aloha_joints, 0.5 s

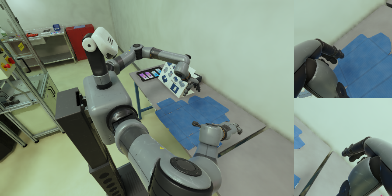R joints 7 121 -38 133 -5 -24 115, 518 -328 1141, 34 -4 -94, 94 8 33, 96, tips 17 -13 122, 29 106 123, 6 107 125, -18 107 121. L joints 87 50 -76 93 -117 70 -114, 605 26 1148, 0 0 -100, -100 0 0, 96, tips 17 13 122, 29 -106 123, 6 -107 125, -18 -107 121. Torso joints 791. Base. Camera 23 -527 1737, 30 70 -64, 90 -43 -5
[1.517, 0.878, -1.325, 1.616, -2.038, 1.227, -1.984, 1.00, 0.017, 0.013, 0.122, 0.029, -0.106, 0.123, 0.006, -0.107, 0.125, -0.018, -0.107, 0.121, 0.114, 2.107, -0.657, 2.319, -0.084, -0.423, 1.999, 1.00, 0.017, -0.013, 0.122, 0.029, 0.106, 0.123, 0.006, 0.107, 0.125, -0.018, 0.107, 0.121, 0.791, 0.000, 0.000, 0.000]

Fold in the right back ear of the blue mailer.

[1.518, 0.878, -1.325, 1.615, -2.036, 1.228, -1.986, 1.00, 0.017, 0.013, 0.122, 0.029, -0.106, 0.123, 0.006, -0.107, 0.125, -0.018, -0.107, 0.121, 0.216, 1.675, -0.614, 2.135, 0.048, -0.651, 1.550, 1.00, 0.017, -0.013, 0.122, 0.029, 0.106, 0.124, 0.006, 0.107, 0.125, -0.018, 0.107, 0.121, 0.790, 0.000, 0.000, 0.000]
